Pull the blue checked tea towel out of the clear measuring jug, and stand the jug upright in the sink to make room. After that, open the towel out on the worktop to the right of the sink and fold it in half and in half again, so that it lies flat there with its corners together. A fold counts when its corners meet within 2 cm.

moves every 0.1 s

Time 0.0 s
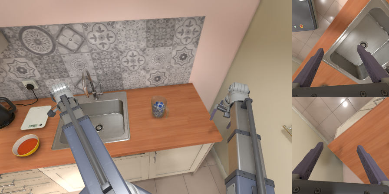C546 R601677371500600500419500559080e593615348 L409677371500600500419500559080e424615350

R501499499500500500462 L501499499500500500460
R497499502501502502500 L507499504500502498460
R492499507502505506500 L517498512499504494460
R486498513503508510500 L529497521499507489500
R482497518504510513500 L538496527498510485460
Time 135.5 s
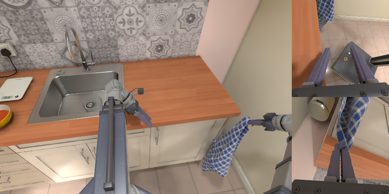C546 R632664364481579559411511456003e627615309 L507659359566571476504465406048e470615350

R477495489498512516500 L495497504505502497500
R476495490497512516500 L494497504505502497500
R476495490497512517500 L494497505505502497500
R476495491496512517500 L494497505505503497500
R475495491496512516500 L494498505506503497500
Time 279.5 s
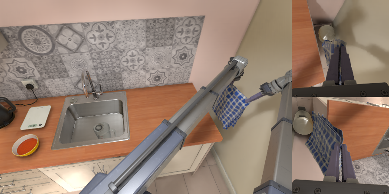C546 R650670405456588517411459479004e662615374 L643670448529588536594467504003e607615406

hold
hold
hold
hold
R498498499
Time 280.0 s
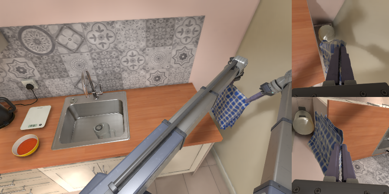C546 R650670405456588517411460479004e662615374 L643670448530588536594467504003e607615406

hold
R498498499
hold
hold
hold
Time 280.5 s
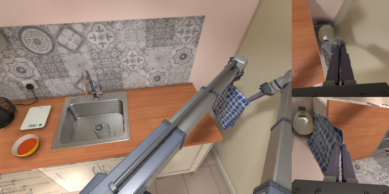C546 R649670405456588517411460479004e661615374 L643670448530588536594467504003e607615406

hold
hold
hold
hold
hold
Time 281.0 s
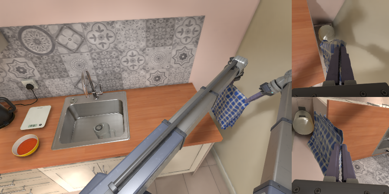C546 R649670405456588517411460479004e661615374 L643670448530588536594467504003e607615406

hold
hold
hold
hold
hold
R499500499 L498500499
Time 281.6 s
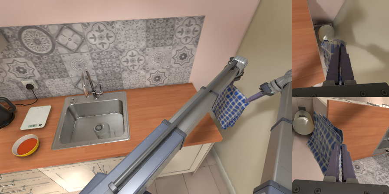C546 R649670405456588517411460479004e661615374 L643670448530588536594467504003e607615406

R499503499e501505500 L498503499e499505501
R499507499e501510500 L499508500e500510501
R499512499e501514500 L500512500e500514501
R499517499e501519500 L499517499e500519501
R499521499e500522500 L499521499e500522501
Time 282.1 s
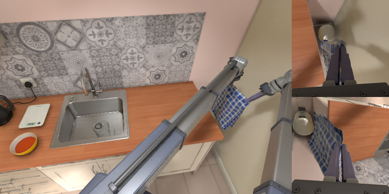C546 R649670405456588517411460479004e661613374 L643670448530588536594467504003e607613406

R499525499e499524501 L499525499e501524502
R499528499e497524502 L499529499e503524504
R500527499e498523501 L499528499e502523503
R500527499e499523501 L499527500e502523502
R500525499e500523500 L500525499e500523501
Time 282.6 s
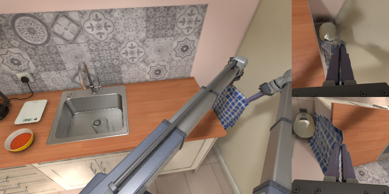C546 R649671405458589516410461480004e661615374 L643671448528589535595468504003e607615407

R499527499e499524500 L500527499e501524501
R499526499e499523500 L499526499e501523501
R499526499e500523500 L499526499e500523501
R499526499e500523500 L499526499e500523501
R499526499e500523500 L499526499e501523501
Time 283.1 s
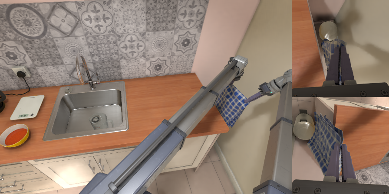C546 R649671405458589516410461480004e661613375 L643671448529589535595468504003e607613407

R500526499e500523500 L499526500e501523502
R500526499e500524500 L499526500e501524502
R500526499e500523500 L500526499e501523501
R499525499e500523500 L500525499e501523501
R499527499e499523500 L499527499e501523502
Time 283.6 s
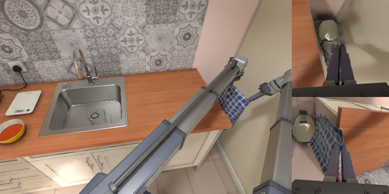C546 R649671405458589516410461480004e661615375 L643671448529589535595468504003e607615407

R499526499e500524500 L499526499e500524501
R499526499e500523500 L499526500e501523501
R499526499e500523500 L499526499e501523501
R499525499e500524500 L499526499e500524501
R500526499e500523500 L500527499e501523501
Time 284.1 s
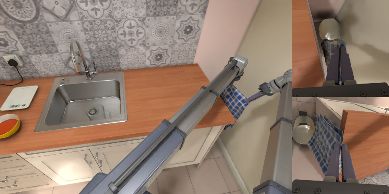C546 R649671405457589516410461480004e661613375 L643671448529589535595468504003e607613407

R500526499e500523500 L500526500e501523502
R500526499e500523500 L500526500e500523501
R499524499e501524500 L499524499e499524500
R499520499e503524499 L499520499e497524497
R499514499e503518499 L499514499e498518498
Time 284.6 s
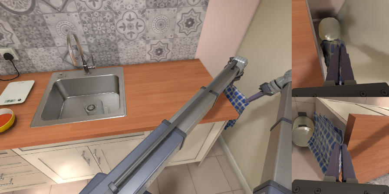C546 R649670405457589516411460479004e661615374 L643670448529589536594467504003e607615407

R499507499e502510500 L499508499e499510500
R499501499
hold
hold
hold
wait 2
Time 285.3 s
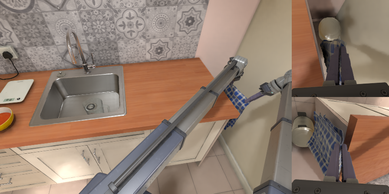C546 R649670405456588517411460479004e661615374 L643670448530588536594467504003e607615406

R489499498501500499500 L489499498500500500500
R478500496502499498500 L478500497499500500500
R467500494502499497500 L467500495498500501500
R461500493502499496500 L461500494498499501500
R458501493502499496500 L457501494498499502500
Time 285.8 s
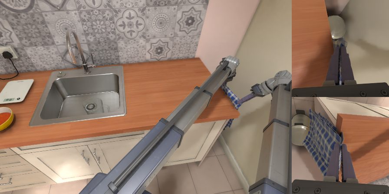C546 R638671403459589518410464477004e649615371 L631671446529589534595468505003e597615405

R458501493501500496500 L457501494497499502500
R458501493501501496500 L457502494497499502500
R457502493501501495500 L457502493497499503500
R456502492500501495500 L456502493497500503500
R457501492500501496500 L457501493497500502500
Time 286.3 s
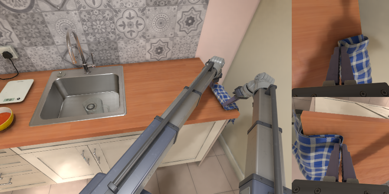C546 R614673400468592520407472478005e625615365 L607673443525592529596472507003e579615404

R458500492501501497500 L457501494498499502500
R457500492501500497500 L457500493498499502500
R457500493501500497500 L457500493
R459500493501501497500 L459500493499500501500
R466500494501501497500 L466500494499500501500
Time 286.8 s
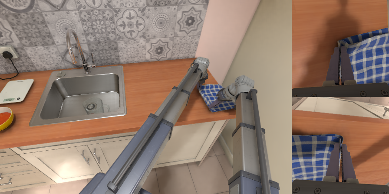C546 R593673396473594522405478479005e603615359 L587673439523594527596474509003e561615401

R474499495 L475499495499500501500
R486499497 L486499498
hold
hold
hold
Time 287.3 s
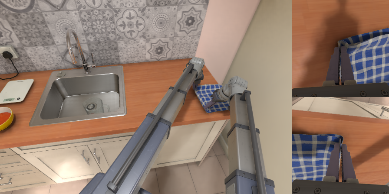C546 R588674396474594523405479479005e596615358 L582674439522594526596475509003e555615400

hold
hold
R501499498 L501498499
hold
hold
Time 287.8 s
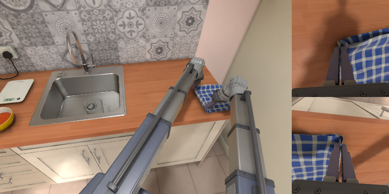C546 R588674395474594523405479479005e596615357 L582674439522594526596475509003e555615400

hold
hold
hold
hold
hold
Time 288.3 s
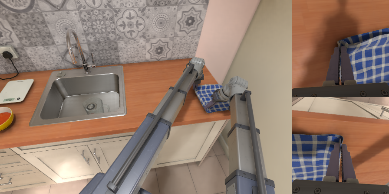C546 R588674395474594523405479479005e596615357 L582674439522594526596475509003e555615400

hold
R492499498 L492499498498500499500
R484499497501500499500 L484499497497500497500
R475499495 L475498495495501495500
R469498494501501499500 L469498494493501495500
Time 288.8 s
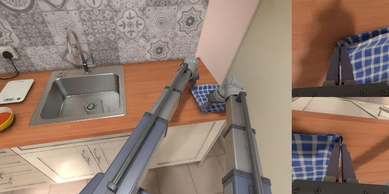C546 R581674394475594523404480479005e591615356 L575674437527594521595471510003e549615401

R466499494501501499500 L466499494492501495500
R465499494 L466499494493500496500
R466500494500500499500 L466499494493500498500
R467499494500500498500 L466499493494500499500
R466499494500500498500 L466499494494500500500
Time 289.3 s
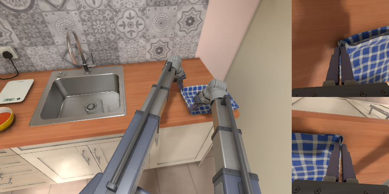C546 R564674392478594524404483479005e575615352 L557674434532594510593467513003e530615404

R466500494 L466500494495500500500
R467500494499501499500 L467500494496500501500
R468500494 L468500494496500501500
R472499494500500499500 L473499495497500501500
R480499496500500499500 L480499496498500501500
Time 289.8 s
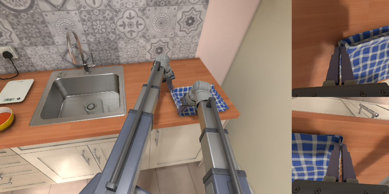C546 R548674389480595524403485480005e560615349 L542674432531595503594468515003e517615405

R490499497 L489499498
L496499499
R500499499
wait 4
R501499499
hold
hold
hold
R501499499500500500513 L500499499500500500515
hold
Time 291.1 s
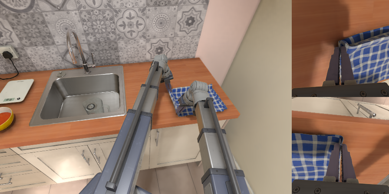C546 R547674389480595524403485480005e557615349 L540674431531595503594469516003e515615405

hold
hold
hold
hold
hold
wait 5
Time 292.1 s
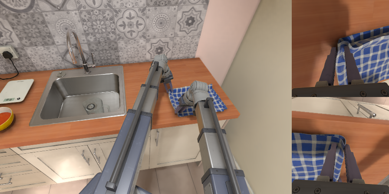C546 R547674389480595524403485480018e558615349 L540674431531595503594469516018e515615405

R487497496502501502500 L494499499497500500500
R476495492504502504500 L487498499495501499500
R477490485509502507500 L481496500493502497500
R490484480513501510500 L479494500492502495500
R510481475514500512500 L483492501492501493500
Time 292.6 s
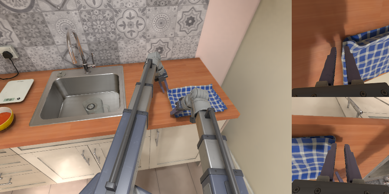C546 R540670382471588537405477480018e555615337 L532673432536593492593466517018e507615411

R528480474513500511500 L487491503493501492500
R543484479510500507500 L490490506494501492500
R553490486506500504500 L492489508494501492500
R558494492503500502500 L494489510495500492500
R559497495502500501513 L496489512496500492482
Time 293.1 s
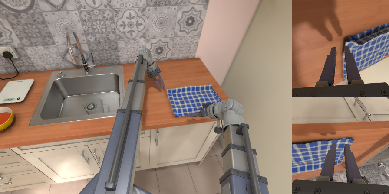C546 R561665375462580547408470476018e577615321 L528669435547587483588456520018e496615420

R561498496 L497488514496500491500
R560498496 L500487517497500491500
R560499497 L503489521498500493500
R559499497 L506491524499500494500
R560500498500501499500 L508493525500499496500
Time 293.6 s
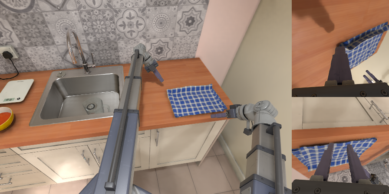C546 R591664373462579548408470476031e603615321 L528664445558579479581446522000e490615433

R558499498 L509495524501499497500
R547499498501500499500 L509496519502499497500
R534499498 L507497514
R519499498 L503498507
L501498502501500500500
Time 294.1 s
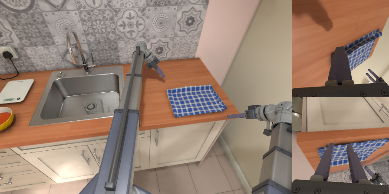C546 R613664373463579549407471476031e621615322 L531663454561577481579442522000e491615440

hold
hold
hold
R500500499 L500499499
R500504499e500505500 L500503499e500505499
R500510499e500511500 L500509499e500511500
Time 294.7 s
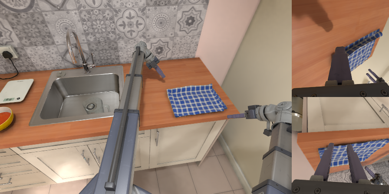C546 R613664373463579549407471476031e621614322 L532663454562577482579442522000e491614440

R500514499e500515500 L500514499e500515500
R500511499e500512500 L500511499e500512500
hold
hold
hold
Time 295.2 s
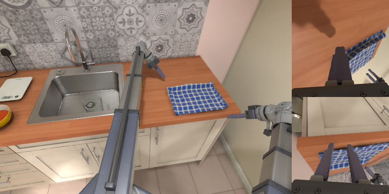C546 R612664373463579549407471476031e621615322 L532663454561577482579442522000e491615440

R502499503502502497469 L510498500501499499500
R503499508505503493500 L521497501502499498500
R504498512508505489500 L531496502503499498500
R504497514508506486500 L537496503503499497500
R505497516507506483500 L541496503504498497500
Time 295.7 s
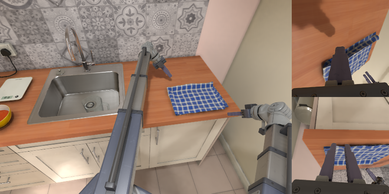C546 R614664378480578559402489481015e615615320 L545662455564575486576439521000e500615439

R505497516506506482500 L541496503504498497500
R505498516504506482500 L541496502504498497500
R505498515502507482500 L542496502504498498500
R505498515500507483500 L540497502504498498500
R504498515498506484500 L538498502504499499500
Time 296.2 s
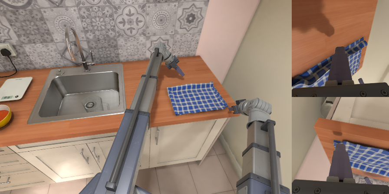C546 R617663387511578562402521492000e600615324 L566661457567574493573435519000e516615437

R504499515497505485500 L536498501503499499500
R504499514495505486500 L535499499503499500500
R503500513494506486500 L535500498504498500500
R503500514492506487500 L536500497504498501500
R503501515489506487500 L538501496504499502500
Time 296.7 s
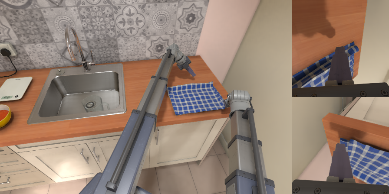C546 R618664393533578553409541497000e589615336 L582661457567574498573434517000e532615434

R504501517487506488500 L539503495504499503500
R503502517486506489500 L539505494504498504500
R502502517485506491500 L538506492504498505500
R502504516484506493500 L531509492503499508500
R502505515483505496500 L522511492503499510500
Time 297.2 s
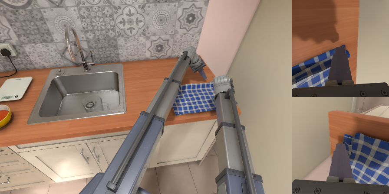C546 R620666403553581526417556492000e581614360 L602665454559581505580441514000e553614428

R501506511485504500500 L512510493502499509500
R500505507489503502500 L504506494501499507500
L500502496501500504500
R499500500
R500499498500500501500
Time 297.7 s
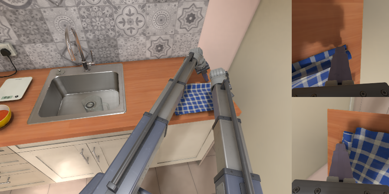C546 R619668406552584513416553488000e582615373 L604668452552585507584448514000e560615425

R500499499
hold
hold
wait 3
R500500500499500501500 L500501499500500503500
R499501500498500502500 L500504498499500506500
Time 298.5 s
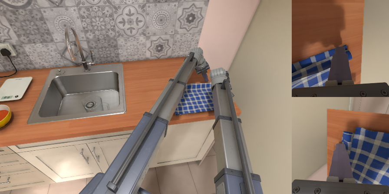C546 R620668406551585513416553488000e582615374 L604669452551586507585449514000e560615425

R499503501497501504500 L501507497499500509500
R499505501496501505500 L501508497499499510500
R500504500497501505500 L501507497500499509500
R500503499498500504500 L500505498500500507500
R499501499499500502500
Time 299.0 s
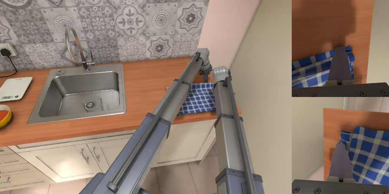C546 R619671407545589507412545486000e585615378 L604673451537593506592463515000e568615425

hold
hold
hold
R500501499499500502500
R500503499499500504500
R501504500499500505500
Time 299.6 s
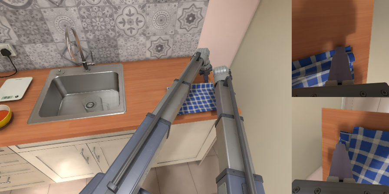C546 R619671407542590506411543486000e587615378 L604673451537593506592463515000e569615426

R501503500500500504500
R501502498500500503500
R502500495
R503500492
R503499490 L500500499
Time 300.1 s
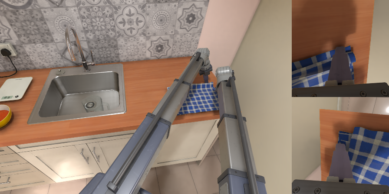C546 R620672406538592506409539485000e590615377 L604673451537593506592463515000e569615426

R503499491
R503499493
hold
hold
hold
L502498500500500498500
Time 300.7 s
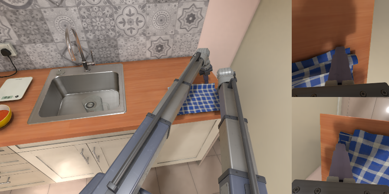C546 R620672404538592507409539485000e590615375 L604673451537593506592463515000e569615426

L504497499501500497500
L505498497500500499500
L505501495500500503500
L504504497499500505500
R502499498 L502504498499500506500
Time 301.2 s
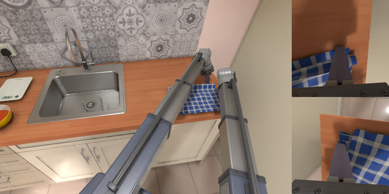C546 R620672404538592506409539485000e590615375 L606673450536593506592464515000e571615425

R502500497
R502500498499500499500
R502501497
R502501497
R503501496
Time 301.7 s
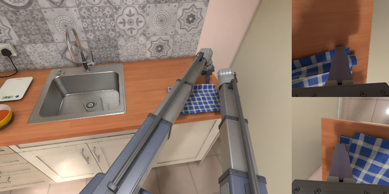C546 R621672402539592506409539485000e591615375 L606673451533594505593466515000e573615426

R503501496
R502502497
R502502498
hold
hold
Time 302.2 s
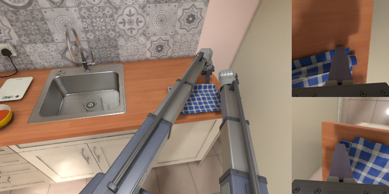C546 R622672400539592506409539485000e591615373 L606673451533594505593466515000e573615426

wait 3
R502501503
hold
hold
R501502502
hold
hold
R500500504500500499500
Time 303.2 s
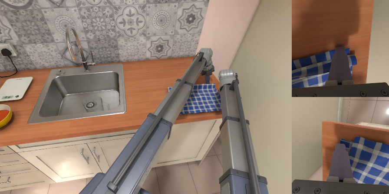C546 R622672400539592506409539485000e591615373 L606673451533594505593466515000e573615426

R499500507501500498500
R498500510
R498502510500500500500
R498504509499500503500
R499505505499500505500
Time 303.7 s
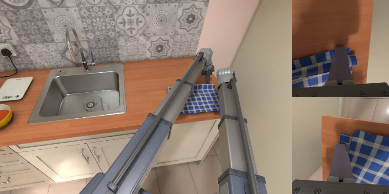C546 R621672404539592506409540485000e590615376 L606673451533594505593466515000e573615426

R501504502
R502503499
R502502497
R503502495
R504502495
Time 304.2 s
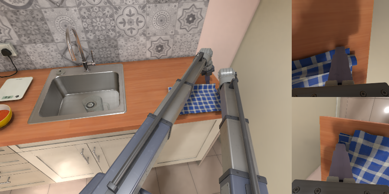C546 R621672403536593506408537485000e592615375 L606673451533594505593466515000e573615426

R504502495
R504502495 L501503499
R504502496
hold
hold
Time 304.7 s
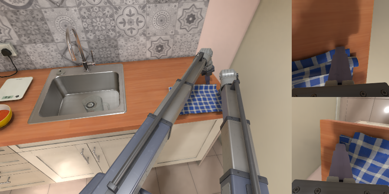C546 R622672401536593507408537485000e592615374 L606673450533594505593466515000e573615426

hold
L501501500498501498500
L501497500495501494500
R503501498 L501492501494502489500
L501486503495501485500
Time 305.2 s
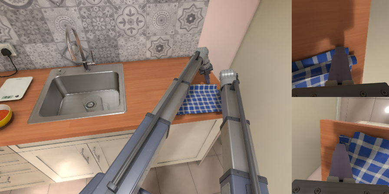C546 R622672401537593507408538485000e592615373 L606671450544590499589457516000e569615428

L500482503497501483500
L501479500498500482500
L500478494499500483500
L501479485499500485500
L501486475499500490500
